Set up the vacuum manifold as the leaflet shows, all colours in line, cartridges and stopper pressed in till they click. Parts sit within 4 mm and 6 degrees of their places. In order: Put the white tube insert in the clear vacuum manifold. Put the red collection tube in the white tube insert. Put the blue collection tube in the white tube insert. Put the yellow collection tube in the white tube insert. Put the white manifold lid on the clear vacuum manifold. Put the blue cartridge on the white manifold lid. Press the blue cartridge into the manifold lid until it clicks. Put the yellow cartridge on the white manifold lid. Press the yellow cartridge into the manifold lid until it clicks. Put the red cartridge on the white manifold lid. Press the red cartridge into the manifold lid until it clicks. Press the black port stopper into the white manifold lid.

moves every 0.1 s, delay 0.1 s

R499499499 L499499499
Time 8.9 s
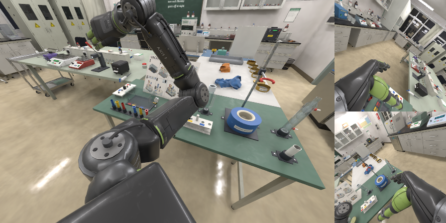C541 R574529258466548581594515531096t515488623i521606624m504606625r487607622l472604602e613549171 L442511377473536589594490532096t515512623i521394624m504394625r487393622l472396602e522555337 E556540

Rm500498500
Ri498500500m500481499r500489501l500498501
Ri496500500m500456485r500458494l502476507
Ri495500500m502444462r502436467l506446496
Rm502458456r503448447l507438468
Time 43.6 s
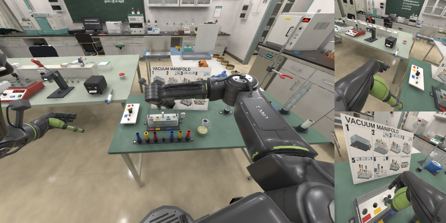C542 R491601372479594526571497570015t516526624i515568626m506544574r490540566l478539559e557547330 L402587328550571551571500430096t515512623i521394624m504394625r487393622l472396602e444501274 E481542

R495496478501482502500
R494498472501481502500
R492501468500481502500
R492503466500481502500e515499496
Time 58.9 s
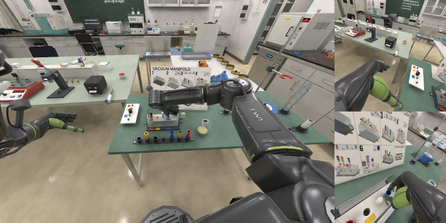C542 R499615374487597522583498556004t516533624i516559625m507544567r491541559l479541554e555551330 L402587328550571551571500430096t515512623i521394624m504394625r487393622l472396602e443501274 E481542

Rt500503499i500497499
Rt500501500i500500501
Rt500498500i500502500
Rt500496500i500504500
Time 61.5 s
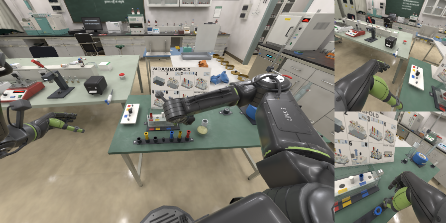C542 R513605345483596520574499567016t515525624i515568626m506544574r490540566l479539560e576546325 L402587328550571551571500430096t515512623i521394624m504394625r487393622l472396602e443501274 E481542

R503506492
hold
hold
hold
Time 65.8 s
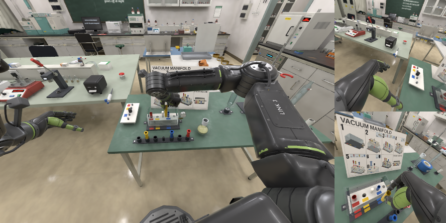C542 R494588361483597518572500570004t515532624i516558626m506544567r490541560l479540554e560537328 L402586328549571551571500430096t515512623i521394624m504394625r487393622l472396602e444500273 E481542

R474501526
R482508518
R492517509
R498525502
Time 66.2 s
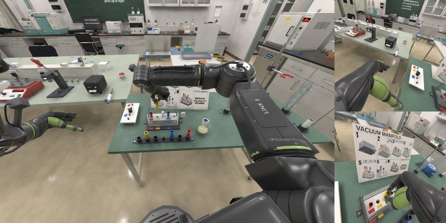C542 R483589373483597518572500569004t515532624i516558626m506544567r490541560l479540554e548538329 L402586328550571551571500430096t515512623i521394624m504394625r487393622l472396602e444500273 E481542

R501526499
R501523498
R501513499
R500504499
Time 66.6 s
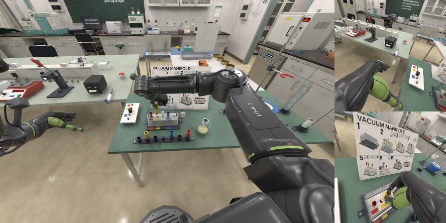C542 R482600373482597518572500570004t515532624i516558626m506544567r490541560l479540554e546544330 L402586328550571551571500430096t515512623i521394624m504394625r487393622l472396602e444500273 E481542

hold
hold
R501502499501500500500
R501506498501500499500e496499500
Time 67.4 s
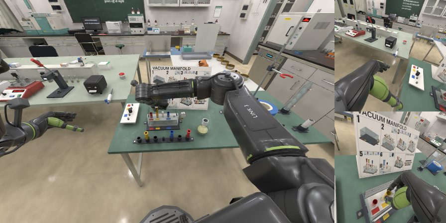C542 R482607373484597520572498570004t515532624i516558626m506544567r490541560l479540554e545546330 L402586328550571551571500430096t515512623i521394624m504394625r487393622l472396602e444500273 E481542

R500517499
R500511499
hold
R500500499
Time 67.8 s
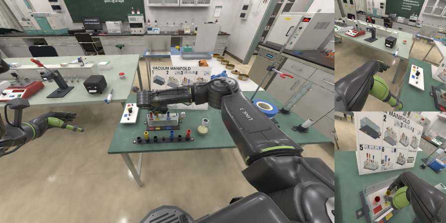C542 R482614373484597519572498570005t516531624i516558626m506544567r490542559l479540554e544551330 L402586328550571551571500430096t515512623i521394624m504394625r487393622l472396602e444500273 E481542

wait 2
Rt500503499i500497499
Rt500499500i500499500
Rt500498500i500502500
Rt500496500i500504500
Rt500494500i499509500m500500502r500500502l500500501
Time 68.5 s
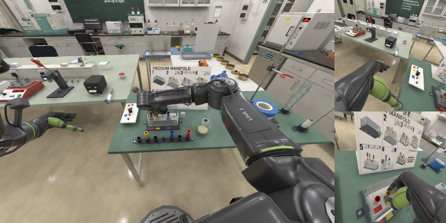C542 R482614373484597520572498570007t516529625i516558626m506544567r490542559l479540554e544551330 L402586328550571551571500430096t515512623i521394624m504394625r487393622l472396602e444500273 E481542

Rt499496500i499508500r500498503l500500502
Rt499500500i499505500m500500502r500498504
Rm500500502r500498503l500500502
Rm500500502r500500502
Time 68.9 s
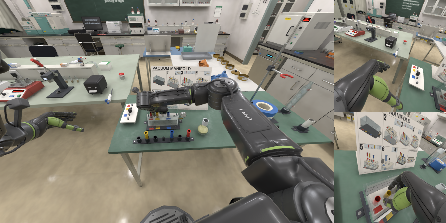C542 R482614373484597520572498570014t515526625i515566626m506544569r490540562l478540556e544551330 L402586328550571551571500430096t515512623i521394624m504394625r487393622l472396602e444500273 E481542

Rt500501500m500500502r500500502l500500502
Rt500501500m500500502
Rm500500502r500500502l500500502
Rm500500502
R501492499m500500502r500501501l501499502
R501479499m500500502
R498471500502500502500m500500502
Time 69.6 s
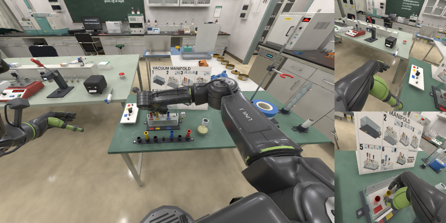C542 R482614373484597520572498570013t515528624i515567626m506544572r490540566l478540559e544550330 L402586328550571551571500430096t515512623i521394624m504394625r487393622l472396602e444500273 E481542

R494473501504498504500e503486499
R483482505507497507500t500493500i500507500
R466491511509496510500
R454498515509495510500
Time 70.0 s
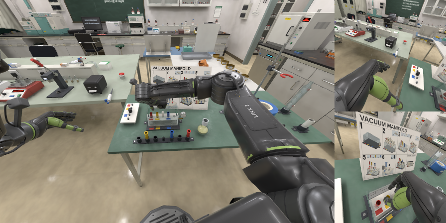C542 R479603375478594525570498571014t515527625i515568626m506544574r490540566l479539560e545545330 L402586328550571551571500430096t515512623i521394624m504394625r487393622l472396602e444500273 E481542

R450502517509495510500
R449506517508496509500e462514494
R449508516508496509500e460513491
R451510516508496510500
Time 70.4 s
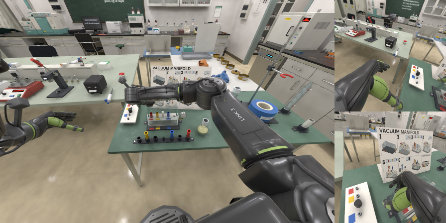C542 R457604382463587533566499575023t515521624i515573626m506544574r490540566l479539560e532550328 L402586328549571551571500430096t515512623i521394624m504394625r487393622l472396602e444500273 E481542

R454514516509496511500
R463515513509495511500e474530488
R478515507507496510500
R491511503505498507500
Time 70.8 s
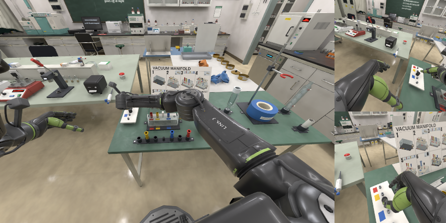C542 R437609389448576540561500580023t515521624i515573626m506544574r490540566l479539560e517560323 L402586328550571551571500430096t515512623i521394624m504394625r487393622l472396602e444500273 E481542

R498505500
R501501499501499501500
hold
hold
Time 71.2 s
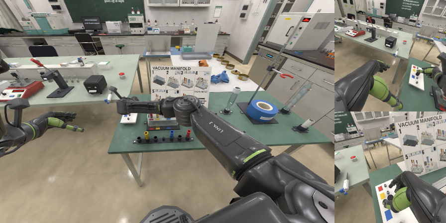C542 R434612390443571541559500581023t515521624i515573626m506544574r490540566l479539560e516563322 L402586328550571551571500430096t515512623i521394624m504394625r487393622l472396602e444500273 E481542

R502511499e500515497
R502522499e499527494
R502525499e496526493
R501519499e496520493
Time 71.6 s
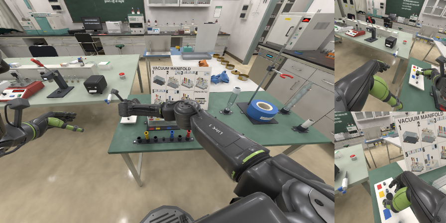C542 R435617390443571541559500581023t515521624i515573626m506544574r490540566l479539560e517569321 L402586328550571551571500430096t515512623i521394624m504394625r487393622l472396602e444500273 E481542

R501510499
hold
hold
Rt500506500i500493500
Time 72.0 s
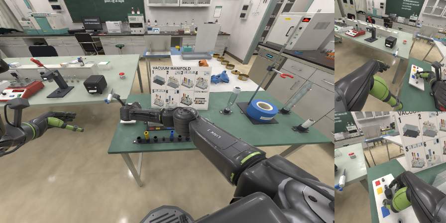C542 R434623390443571541559500581023t515521624i515573626m506544574r490540566l479539560e516574320 L402586328550571551571500430096t515512623i521394624m504394625r487393622l472396602e444500273 E481542

hold
Ri500493500
Rt499505500i500492500
Rt499504500i500493500
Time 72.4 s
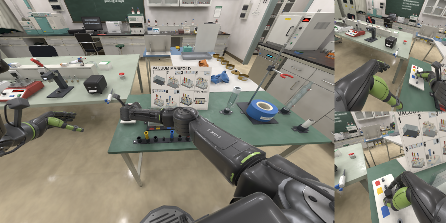C542 R434623390443571541559500581014t515527624i515567626m506544574r490540566l479539560e516574320 L402586328550571551571500430096t515512623i521394624m504394625r487393622l472396602e444500273 E481542

Rt500504500i501492499
R501499499t501501500i501495499
Rt501506498i501492497m500500499r500500499l500500499
Rt501510497i502489496m500500497r500500497l500500497
Ri501490497l501500497
Rm500500497r500500497
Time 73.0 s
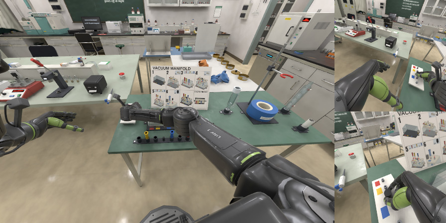C542 R434623390443571541559500581009t515528624i516561626m506544573r490540565l479539559e516574320 L402586328550571551571500430096t515512623i521394624m504394625r487393622l472396602e444500273 E481542

Rm500500497r500500497l501501498
Rm500500497l500500498
Rm500500497r500500497l500500498
Rm500500497r500500497l500500498
R502498499
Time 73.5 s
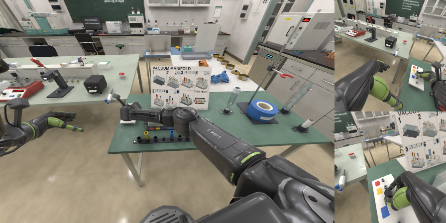C542 R434623390443571541559500581009t515529624i515561626m506544568r490540560l479539555e516574320 L402586328550571551571500430096t515512623i521394624m504394625r487393622l472396602e444500273 E481542

Rm500500497r500501497l500501498
hold
Rm500500497l500501498
hold
Rm500501498r499501499l500501499
R502490499
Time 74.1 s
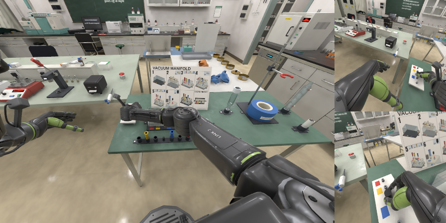C542 R435623390443571541559500581009t515529624i515561626m507544564r491541557l479541552e516574320 L402586328550571551571500430096t515512623i521394624m504394625r487393622l472396602e444500273 E481542

R502476499500498500500
R504462500501493501500r500502499
R508456499500486501500
R513456498500482500500e541476517
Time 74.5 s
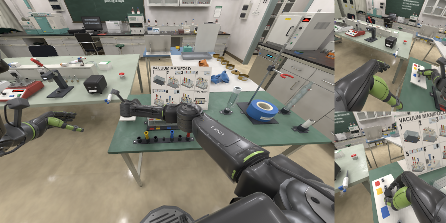C542 R435614390441570539555500583010t515529624i515562626m507545563r490542556l478542551e521570323 L402586328550571551571500430096t515512623i521394624m504394625r487393622l472396602e444500273 E481542

R517459497500480500500e545476514
R522464496500479500500e546480511
R526468494500479500500
R529473493500480500500
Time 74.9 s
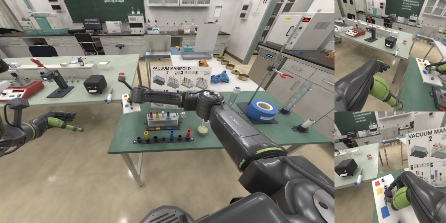C542 R441598388433571521530500595010t515529624i515562626m507545563r490543556l478542551e539561329 L402586328550571551571500430096t515512623i521394624m504394625r487393622l472396602e444500273 E481542

R532477492500480500500
R534481492500479500500
R536485491500479501500
R536489491500480501500
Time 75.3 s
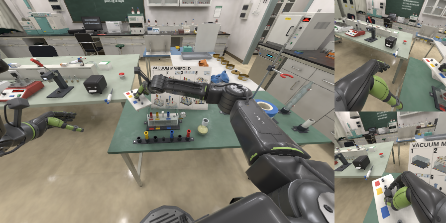C542 R454588385430571501501500600010t515529624i515562626m507545563r490543556l478542551e559556329 L402586328550571551571500430096t515512623i521394624m504394625r487393622l472396602e444500273 E481542

R536492491500480500500
R535496491500480500500
R534499492500480500500
R532503492499480500500
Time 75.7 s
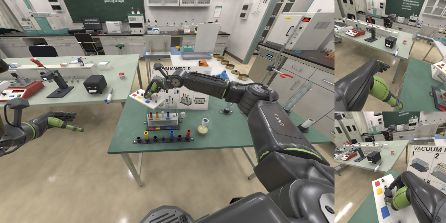C542 R470585380432571481472499596010t515529624i515562626m507545563r490543556l478542551e575555326 L402586328550571551571500430096t515512623i521394624m504394625r487393622l472396602e444500273 E481542

R530505492499480500500
R527507493500480500500
R523509494500480500500
R517512494500480500500
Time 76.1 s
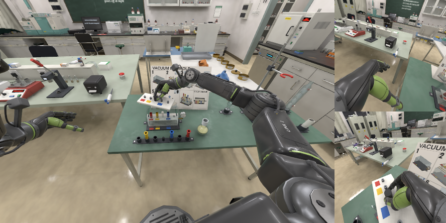C542 R483588377441571462446500584010t515529624i515562626m507545563r490543556l478542551e580562323 L402586328550571551571500430096t515512623i521394624m504394625r487393622l472396602e443500273 E481542

R512514495500480500500e483507506
R508513496500482500500
R504509498501486500500
R501507498501491500500
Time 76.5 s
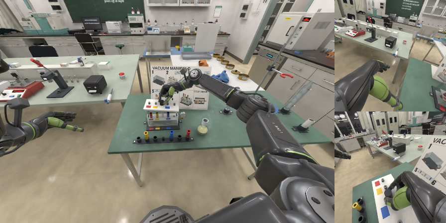C542 R490593375454570446424500565010t515529624i515562626m507545563r490543556l478542551e575565325 L402586328549571551571500430096t515512623i521394624m504394625r487393622l472396602e443500273 E481542

R499502498500496500500
hold
R500498499
hold
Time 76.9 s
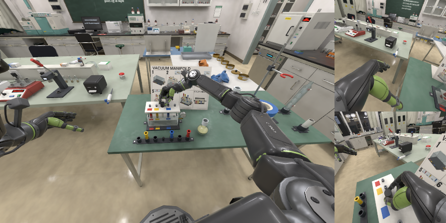C542 R490596375458570443419499559010t515529624i515562626m507545563r490543556l478542551e571566326 L402586328549571551571500430096t515512623i521394624m504394625r487393622l472396602e444500273 E481542

R500499499
R499502498501500499500
R499505498
R500508498
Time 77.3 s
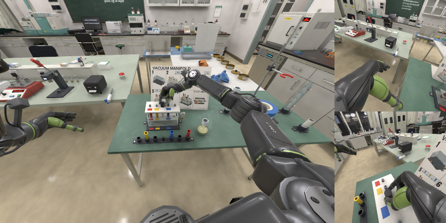C542 R490596375458571443419500559010t515529624i515562626m507545563r490543556l478542551e571567326 L402586328549571551571500430096t515512623i521394624m504394625r487393622l472396602e444500273 E481542

R500508498
R500508498
R501507499500499500500
R502506499
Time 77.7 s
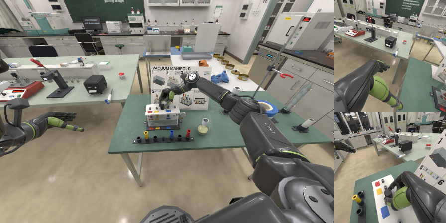C542 R490600375458571443419500559009t515529624i515562626m507545563r490543556l478542551e571568326 L402586328550571551571500430096t515512623i521394624m504394625r487393622l472396602e444500273 E481542

R502505499500500500500
hold
hold
hold
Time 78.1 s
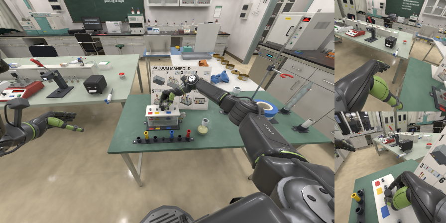C542 R490603375459571443419499558009t515529624i515562626m507545563r490543556l478542551e571570325 L402586328549571551571500430096t515512623i521394624m504394625r487393622l472396602e444500273 E481542

R500499499t501507499i501492498
Rt500502499i500497499
Rt500499500i500501500
Rt500497500i500503500
Rt500495500i500505500
Rt500491500i500510499m500498503r500498504l500499501
Rt500496500i500508499m500499503l501498505
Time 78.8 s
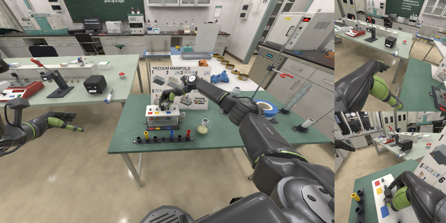C542 R491603375459571443419499558016t515525624i515566626m507545563r490543556l478542551e570570325 L402586328549571551571500430096t515512623i521394624m504394625r487393622l472396602e444500273 E481542

Ri500504500m500499508r500498507l500499504
Rm500499507r500500504l500499503
Ri500499500m500500506r500500502l500500502
Rm500500504r500500502
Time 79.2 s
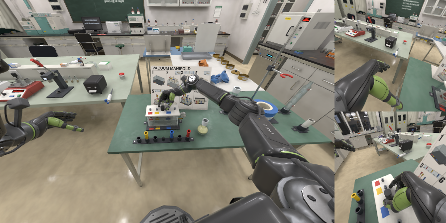C542 R490603375459571443419499558021t515522624i515572626m507543571r490541562l478540556e570570325 L402586328550571551571500430096t515512623i521394624m504394625r487393622l472396602e444500273 E481542

Rl500500502
Rr500500502
Rr500500502l500500502
hold
R499499498
R498499498r500499501
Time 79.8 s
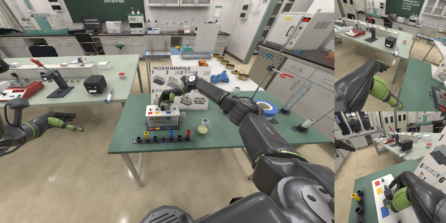C542 R490603375459571443419499558021t515522624i515572625m507543574r490541565l478540559e570570325 L402586328549571551571500430096t515512623i521394624m504394625r487393622l472396602e444500273 E481542

Rl501499501
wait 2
Lm500501500
Li498500500m500515500r500508501l500502501
Li496500500m500547485r500538496l502520507
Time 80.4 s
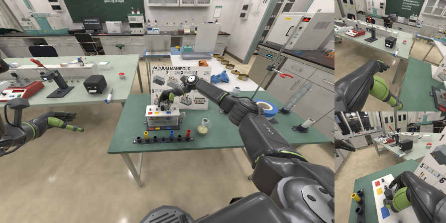C542 R490603375459571443419499558021t515522624i515572625m507543574r490540566l479539560e570570325 L402586328550571551571500430096t515512623i521394624m504394625r487393622l472396602e444500273 E481542

Li495500500m501555465r502563471l505552498
Lm502543453r502555450l507562471
Li498500500m502519463r502528451l505543452
Lr501505472l502514460
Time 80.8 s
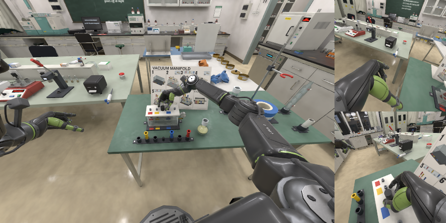C542 R490603375459571443419499558021t515522624i515572625m507543574r490540566l479539560e570570325 L402586328549571551571500430072t515512623i516396624m505454585r489459585l478457590e444500273 E481542

Ll501501484
Lr500499497l501500498
Lr500500498l501500498
L498500498500499499500l500500498
L496501496500498498500e500503503
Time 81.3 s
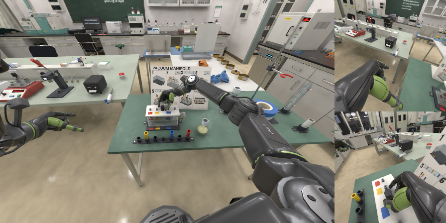C542 R490603375459571443419499558021t515522624i515572625m507543574r490540566l479539560e570570325 L402586328549571551571500430072t515512623i516394624m506457574r490459567l479462562e444500273 E481542

L493502494500496497500l500499499e500506505
L491503493499494495500l500499499e499507506
L488504491499493494500e498509507
L486504490500492493500e498511509
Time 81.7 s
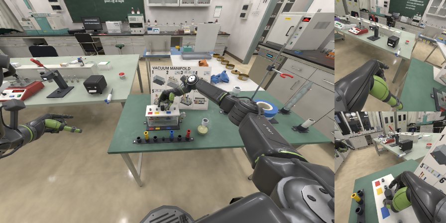C542 R490603375459571443419499558021t515522624i515572625m507543574r490540566l479539560e570570325 L399587326550569553575496434072t515512623i516394624m506457574r490460566l479461560e443502275 E481542

L483505488500490492500e497514510
L481505486500488491500e497515511
L479505484501486490500e497517512
L478503482501485489500e497519512
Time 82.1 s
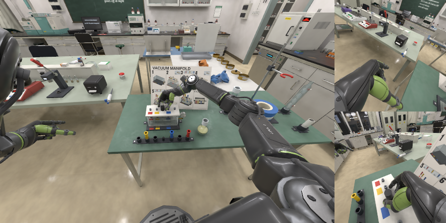C542 R490603375459571443419499558021t515522624i515572625m507543574r490540566l479539560e570570325 L392589322549563560583487446072t515512623i516394624m506457574r490460566l478461560e442507278 E481542

L477502481502485489500e498522513
L477501480502484489500e498525513
L476499479503484488500e498527514
L476497478504483488500e497528513
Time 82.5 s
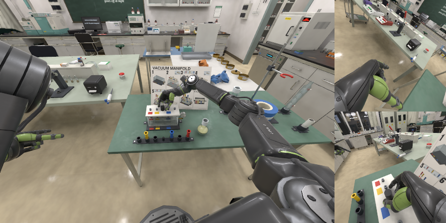C542 R490603375459571443419499558021t515522624i515572625m507543574r490540566l479539560e570570325 L383590314544554572590474465072t515512623i516394624m506457574r490460566l478461560e441516284 E481542

L477494477505483489500e498530512
L479491478505483489500e500531511
L482488479506484488500e501534511
L485485481507485489500e500537509
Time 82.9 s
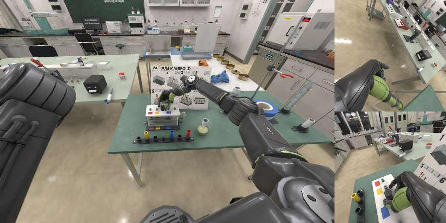C542 R490603375459571443419499558021t515522624i515572625m507543574r490540566l479539560e571570325 L373587305532542585590460486072t515512623i516394624m506457574r490460566l478461560e441528289 E481542

L487483483507487489500e501541509
L491481486508488490500e501541506
L495479489507490492500e503540504
L499478493505493494500e502541501
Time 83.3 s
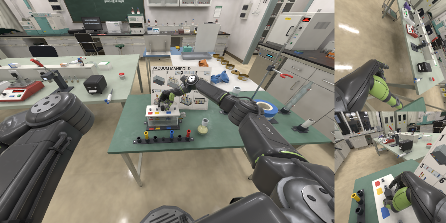C542 R490603375459571443419499558021t515522624i515572625m507543574r490540566l479539560e570570325 L367580299519529594585447499072t515512623i516394624m506457574r490460566l478461560e441545293 E481542

L501477498e501540500
L502478502500499502500e500538497
L503478505497501506500e500535496
L505479509494504510500e499533495
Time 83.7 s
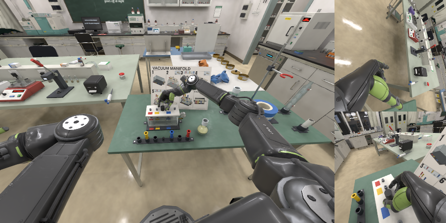C542 R490603375459571443419499558021t515522624i515572625m507543574r490540566l479539560e570570326 L366570298514525596583444503072t515512623i516394624m506457574r490460566l478461560e442562293 E481542

L507480513491506513500e498531494
L510483516490507515500e498530492
L513485519489508517500e499530491
L517488522488509517500e499530490
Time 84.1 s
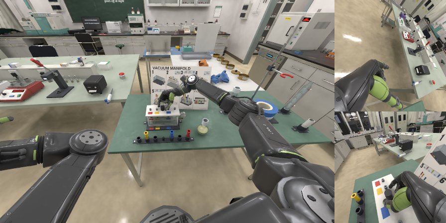C542 R490603375459571443419499558021t515522624i515572625m507543574r490540566l479539560e570570326 L370562304515540590591459503072t515512623i516394624m506457574r490460566l478461560e441575290 E481542

L520489525489510518500e497529488
L521488527491511520500e494528487
L521483529494512523500e487527486
L520476531498515527500e475526483
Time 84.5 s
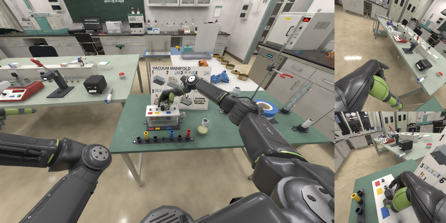C542 R490603375459571443419499558021t515522624i515572625m507543574r490540566l479539560e570570325 L378558314513559580599486494072t515512623i516394624m506457574r490460566l478461560e439587285 E481542

L519467532502518530500e463520481
L520465530505521529500e455514480
L523468526507522526500e452509478
L526476521506522521500e453505477
